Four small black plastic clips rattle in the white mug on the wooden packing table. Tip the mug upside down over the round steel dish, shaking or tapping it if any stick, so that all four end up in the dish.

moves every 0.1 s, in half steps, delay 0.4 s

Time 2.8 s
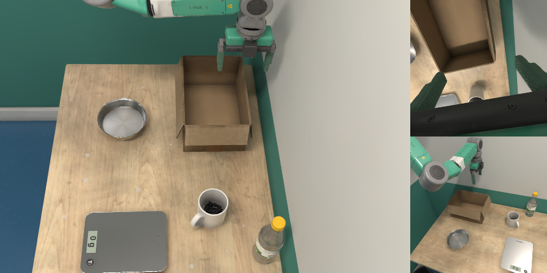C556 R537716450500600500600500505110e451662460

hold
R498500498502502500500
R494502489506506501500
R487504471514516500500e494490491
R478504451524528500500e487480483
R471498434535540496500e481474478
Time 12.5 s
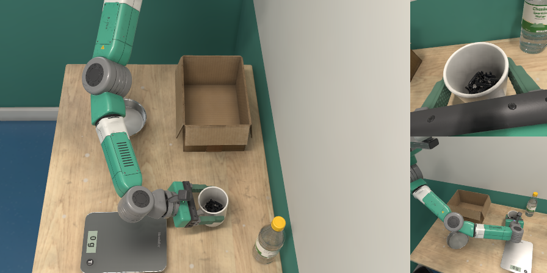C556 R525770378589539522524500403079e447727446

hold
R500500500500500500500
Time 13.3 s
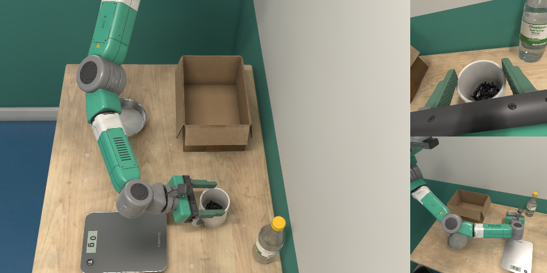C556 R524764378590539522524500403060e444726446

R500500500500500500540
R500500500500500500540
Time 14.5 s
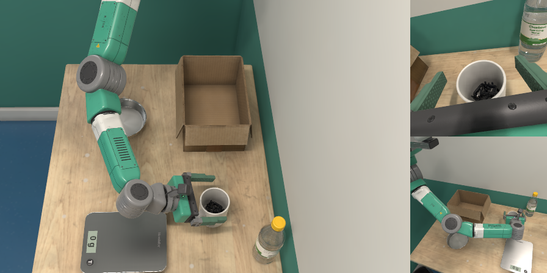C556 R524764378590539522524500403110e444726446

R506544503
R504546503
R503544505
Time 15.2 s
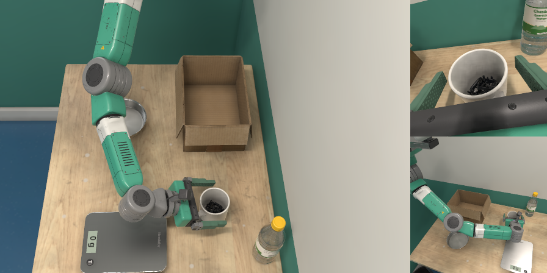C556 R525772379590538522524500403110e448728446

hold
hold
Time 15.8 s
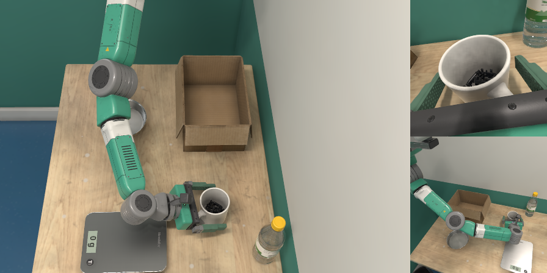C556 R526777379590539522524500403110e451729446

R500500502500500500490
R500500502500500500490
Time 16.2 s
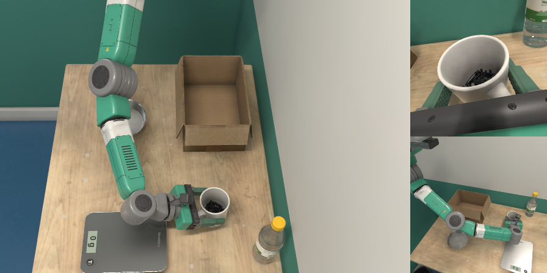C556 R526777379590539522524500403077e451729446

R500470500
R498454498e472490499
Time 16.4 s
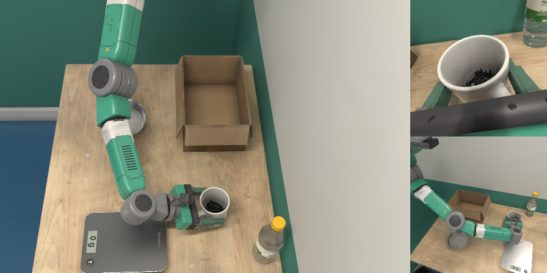C556 R526777379590539522524500403077e451729446

R498444498
R498444498
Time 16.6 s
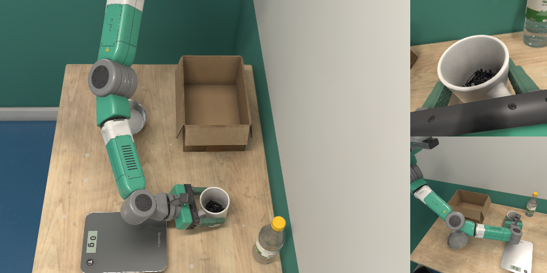C556 R526777380590539522524501403077e451729446

R500458500
R500476500
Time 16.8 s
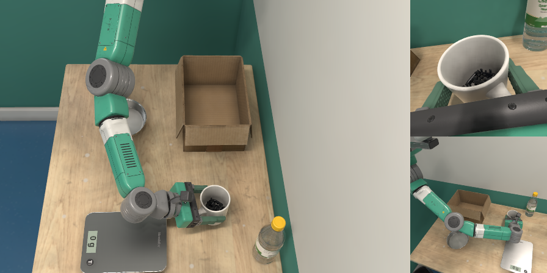C556 R526774380590539522523500403077e449729447

hold
hold
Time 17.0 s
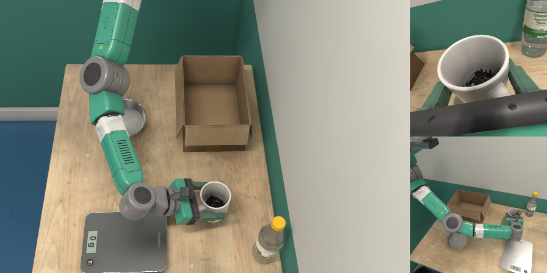C556 R526769379589539522523500403077e446728447

hold
R491500505496498499500
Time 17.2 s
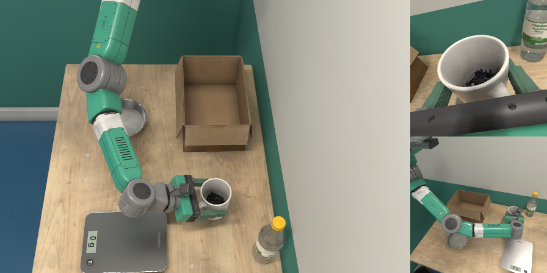C556 R526764379590539522524500403077e444727447

R480500513494496499500
R459498527490494496500
R440494538485494491500
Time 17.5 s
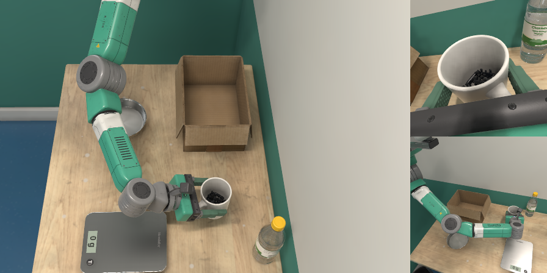C556 R526764379590539522524500403077e444727447

R422488551481492491500e427534558
R414484560479490490500e426532564
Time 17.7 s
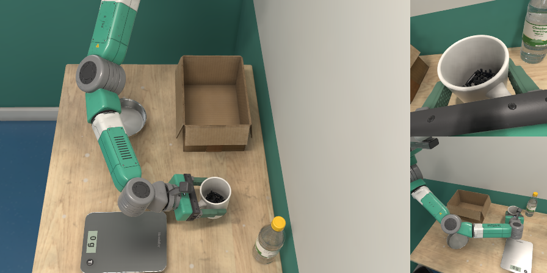C556 R525764380589539522524499403077e443727447

R412484564478488488500e433532571
R413486568476488486500
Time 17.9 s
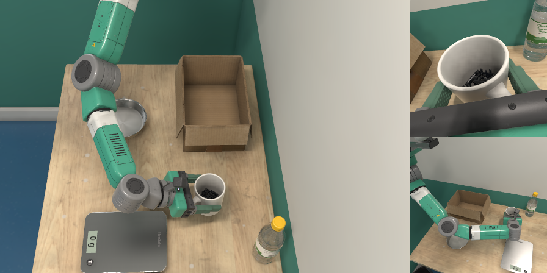C556 R520764383590538522526494404077e440729450

R415492570474488487500
R418496573474488487500
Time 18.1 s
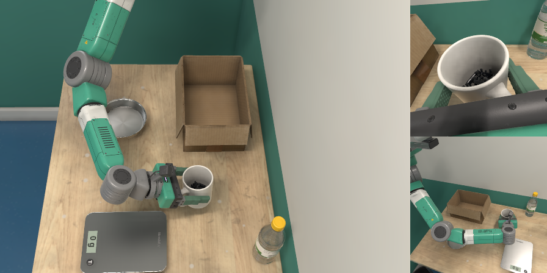C556 R512762389590537521528487405077e432733456

R421502578472486485500
R427504581470486485500e479534586
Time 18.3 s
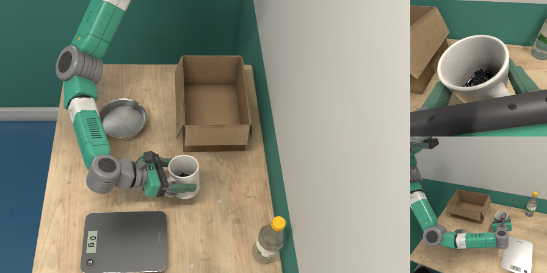C556 R505761394591536522530480407077e425736463

R433506580468486484500e485532585
R440506577468486486500e496532581
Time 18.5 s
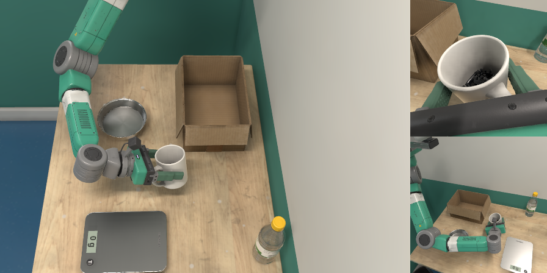C556 R494760403592534522533467411077e420740472

R452506567470488487500e506528568
R462504554474490487500e507520554
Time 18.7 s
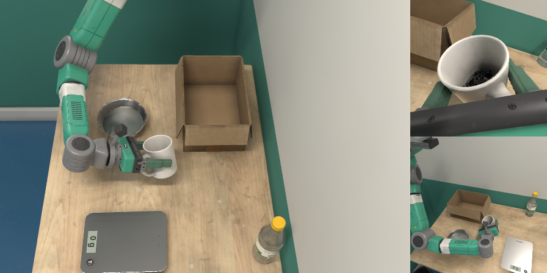C556 R487760411592531522534457417077e418745481

R475502536481492491500e500508535
R484502522489494494500e493500519
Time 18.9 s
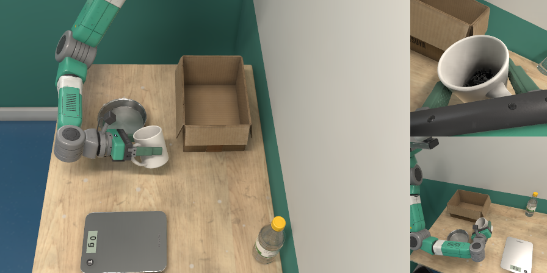C556 R480761419593529522535446424077e416748490

R492500509494496497500e492496509
hold
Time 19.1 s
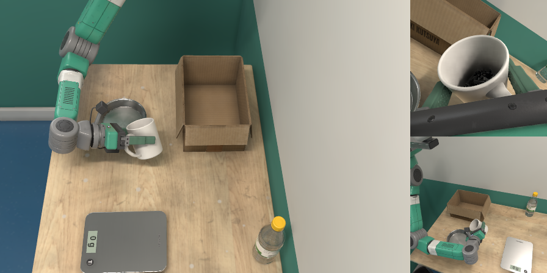C556 R475762426594528522535436431077e417751498

hold
hold
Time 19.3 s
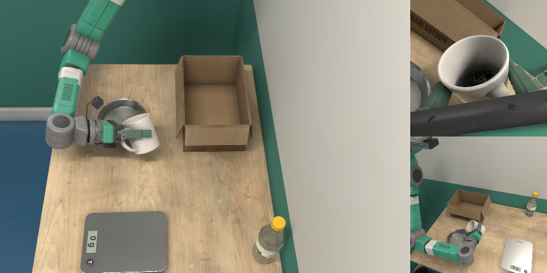C556 R473762429594526523535431436077e417753502

R497500508494500499500e494500509
R489500514489498496500e491498517
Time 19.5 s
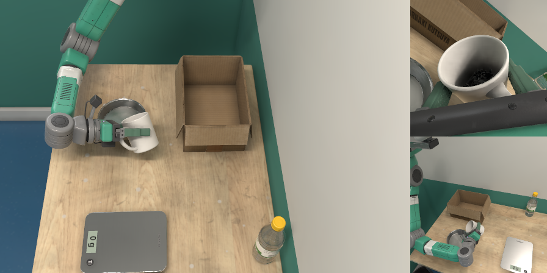C556 R472762430594526523535430438077e417752503

R481498527479494490500e485496526
R476498532472492487500e480492531
R476498532468492486500e478490533
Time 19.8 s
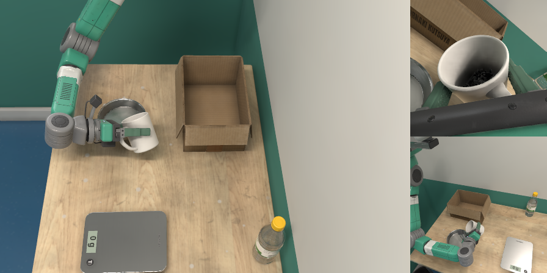C556 R473762430594526523535430438077e416752503

R479496527466490486500e477486526
R485494518466490486500e481488515
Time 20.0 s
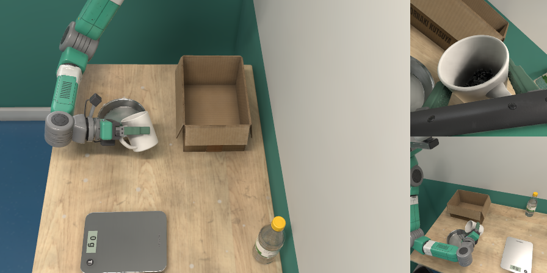C556 R472762431594526523535428439077e416752504

R490496508466492486500e492496509
R498498502466492486500e504504503
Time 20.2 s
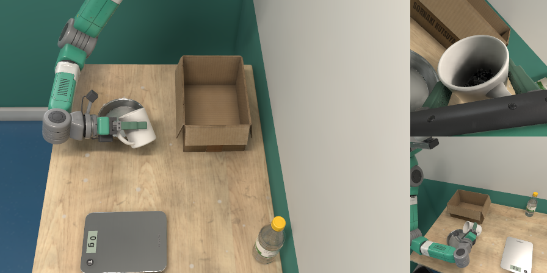C556 R470762435594524523533421449077e414752508

R505498497466492486500e501500496
R507498495466492486500e493494495
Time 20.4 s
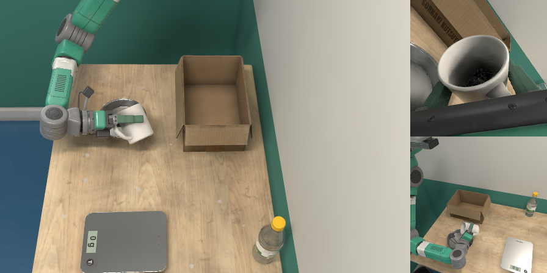C556 R468762437595523523531415457077e412750511

R505500495468494488500
R507502497470496489500
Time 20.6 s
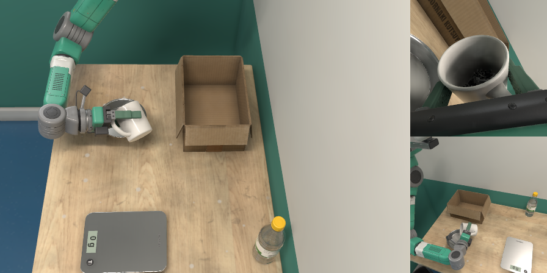C556 R466761439595520523527408472077e411750512

R508500499470496487500
R504498503470494489500e510506502
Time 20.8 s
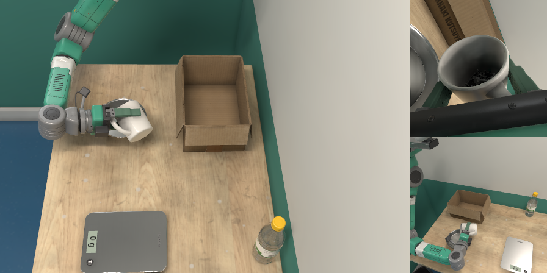C556 R467761439595519524523404484077e411750511

R500498502471494489500e496496501
R499498504471496489500e487490504
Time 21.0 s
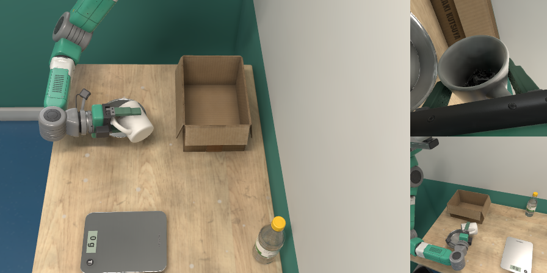C556 R467761438596517524519402496077e410750511

R499498506470496489500
R498500510470496489500
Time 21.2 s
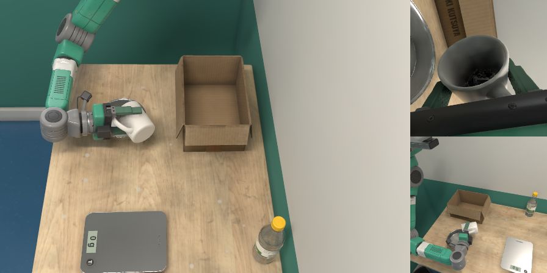C556 R468761438596516523514401507077e413751511

R498504510471496489500e499500508
R496504511471496489500e486492510
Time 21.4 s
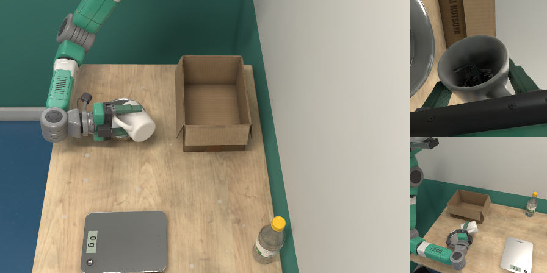C556 R468761439596515524510402518077e412751511

R494504513469496491500e492496511
R494502513469496491500e504504513
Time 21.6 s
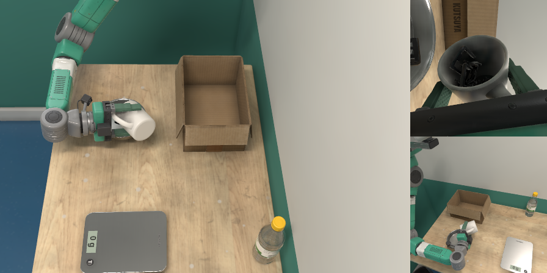C556 R468761439596513524506404529077e412750512

R496502513471496489500e500500512
R494500513471496489500e490492512
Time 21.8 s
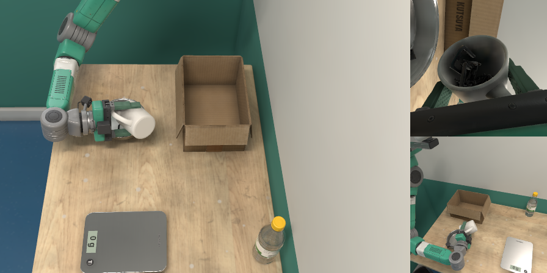C556 R468762440596512524502408539077e412751513

R489500514470498489500e491494515
R491498515470498489500e491494515
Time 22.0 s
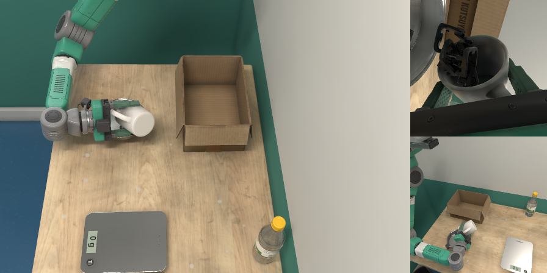C556 R467762442596511524498413549077e411750514

R491498517470498487500e489492514
R489496516470496487500e494496513
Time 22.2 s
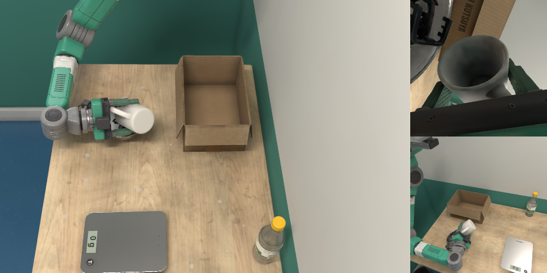C556 R467762443597510524495418557077e412751515

R487496516468498486500e496496513
R491494515468498484500e492494513
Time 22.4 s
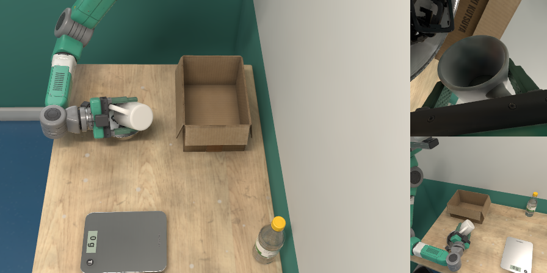C556 R466763445597509524491425566077e410750517

R489492516466498484500e496496513
R487488514467498482500e496498513
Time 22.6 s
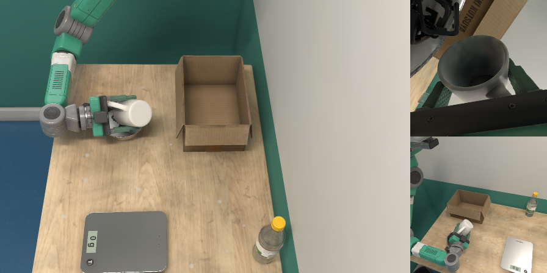C556 R465762446597507524487434574077e410749518

R489484514467500482500e494494513
R489486514467500482500e502500514
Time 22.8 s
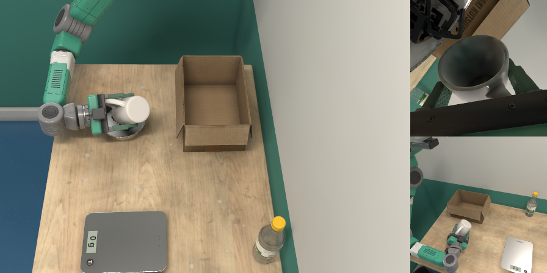C556 R464762448597506524484443581077e409749520

R489486514467500482500e510506514
R492488511469502482500e506504509
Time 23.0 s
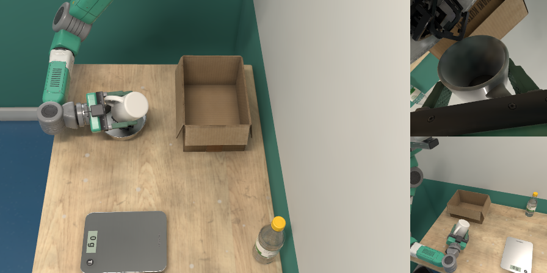C556 R463761450597503524480454587077e409748521

R492492509471502483500e497496508
R495496507478502486500e497498506
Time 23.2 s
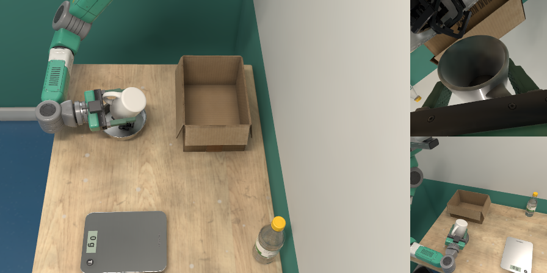C556 R462760451597500524477467592077e408748523

R497498506485500491500
R500498502492500497500
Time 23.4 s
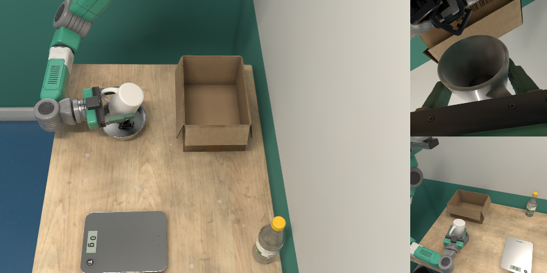C556 R461759453597497524476480595077e409749524

hold
hold
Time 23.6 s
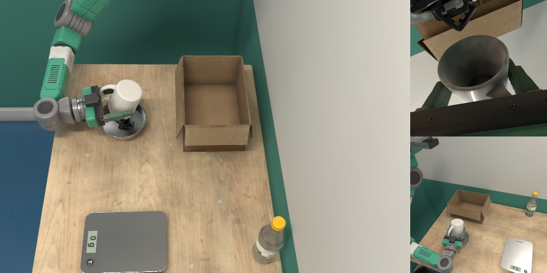C556 R460758454597493524476492597077e409748525

hold
R502500498506500503500
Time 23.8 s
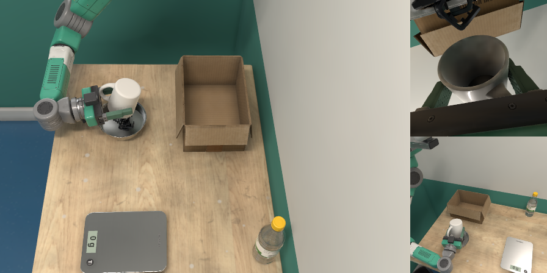C556 R459758454597491524476498597077e409748526

R503500496511500506500
R505500493524498512500
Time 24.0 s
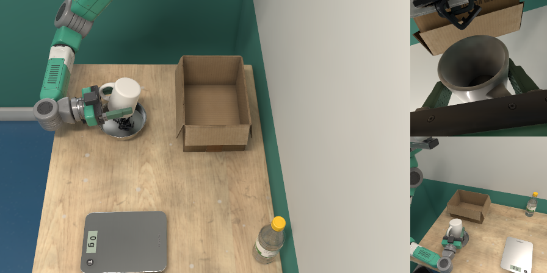C556 R459757454597491524476500597077e409749526

R508500487535498518500
R513500482545498524500
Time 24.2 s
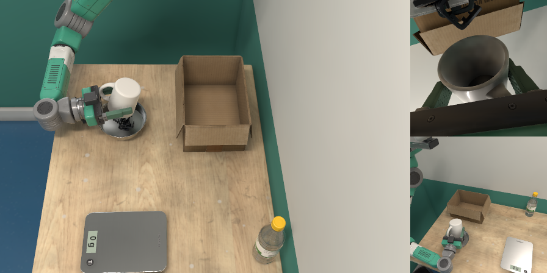C556 R459757454597491524476499597077e409749526

R514502480548498527500e465468478
R516504476552500527500e464466473
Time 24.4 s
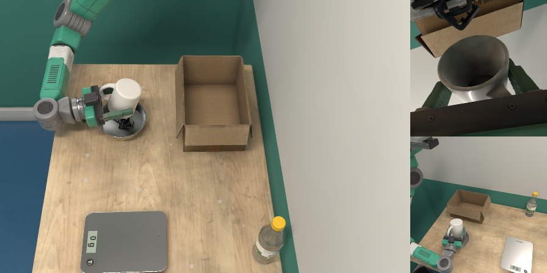C556 R460758454597492523476495597077e408748525

R517504475554502526500e467466470
R517504473555504524500e471468467
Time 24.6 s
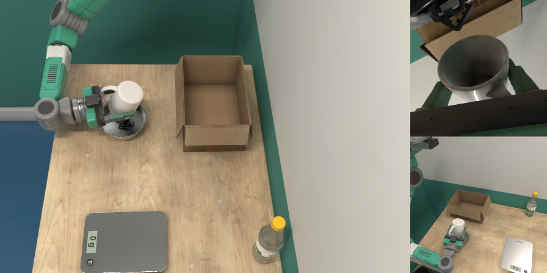C556 R461758452597497524476478595077e406746524

R517502473555506524500e474468465
R515500470555506522500e476468463
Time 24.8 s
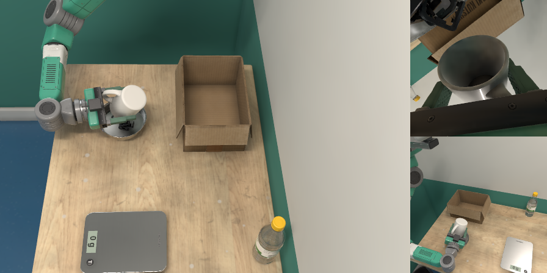C556 R462758450597502524478459588077e403743522

R513496472555506522500
R509492473555506520500
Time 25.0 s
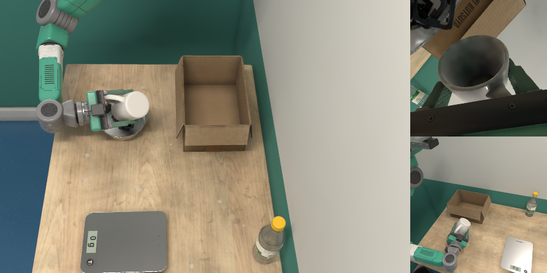C556 R464759448597506524484440579077e399740519

R506492477557508520500
R503494482555508520500e479462472
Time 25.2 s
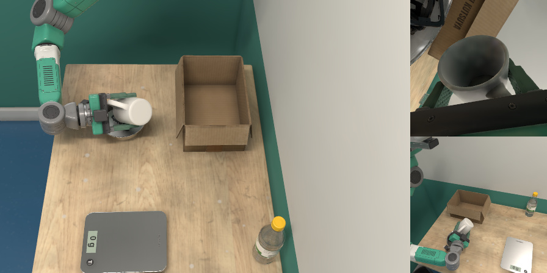C556 R466759445597509524491425565077e396736515

R500498488555510520500e478458476
R495498495555510520500e479458482
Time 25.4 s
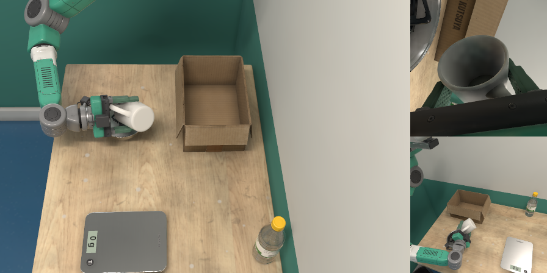C556 R467759442596512524498413549077e394733511

R492498501555510522500
R491498505555510522500
